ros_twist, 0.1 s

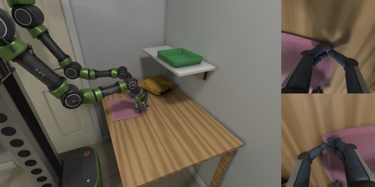R 635 -98 799, 0 0 -100, -100 9 0, 0, tips 0 -9 145, 12 6 146, -12 4 146. L 637 112 799, 0 0 -100, 99 10 0, 0, tips 0 8 145, 12 -3 146, -12 -5 146. Base. Camera 367 -887 1457, 27 81 -52, 94 -33 -3

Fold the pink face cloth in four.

right_twist: {linear: {x: -0.018, y: 0.004, z: 0.052}, angular: {x: 0.00, y: -0.06, z: 0.00}}
right_gripper: {position: 0.000}
right_thumb: {thumb_x: 0.000, thumb_y: 0.000, thumb_z: 0.000}
right_index: {index_x: 0.000, index_y: 0.000, index_z: 0.000}
right_middle: {middle_x: 0.000, middle_y: 0.000, middle_z: 0.000}
left_twist: {linear: {x: -0.018, y: 0.003, z: 0.048}, angular: {x: 0.00, y: -0.06, z: 0.00}}
left_gripper: {position: 0.001}
left_thumb: {thumb_x: 0.000, thumb_y: 0.000, thumb_z: 0.000}
left_index: {index_x: 0.000, index_y: 0.000, index_z: 0.000}
left_middle: {middle_x: 0.000, middle_y: 0.000, middle_z: 0.000}
cmd_vel: {linear: {x: 0.000, y: 0.000}, angular: {z: 0.00}}
